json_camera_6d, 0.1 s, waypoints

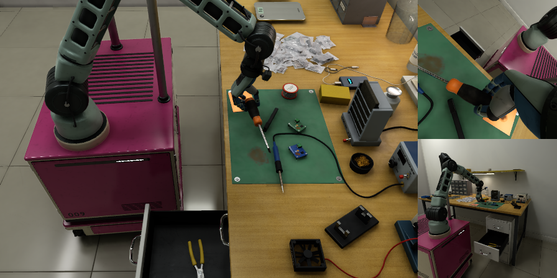R 127 -105 1077, 43 61 66, -90 34 27, 23, tips 16 17 104, 18 53 105, 3 52 105, -11 52 102, -23 49 92. Camera 1543, 0 -68 -74
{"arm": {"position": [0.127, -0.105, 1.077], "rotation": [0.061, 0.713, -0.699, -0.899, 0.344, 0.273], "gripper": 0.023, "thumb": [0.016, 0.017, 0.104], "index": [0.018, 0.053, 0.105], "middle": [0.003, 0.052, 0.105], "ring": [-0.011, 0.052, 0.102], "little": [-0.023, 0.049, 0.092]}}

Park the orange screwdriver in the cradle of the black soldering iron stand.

{"arm": {"position": [0.144, -0.096, 1.023], "rotation": [0.254, 0.540, -0.802, -0.837, 0.539, 0.098], "gripper": 0.008, "thumb": [0.014, 0.049, 0.093], "index": [0.017, 0.033, 0.097], "middle": [0.004, 0.044, 0.102], "ring": [-0.010, 0.048, 0.101], "little": [-0.023, 0.049, 0.092]}}
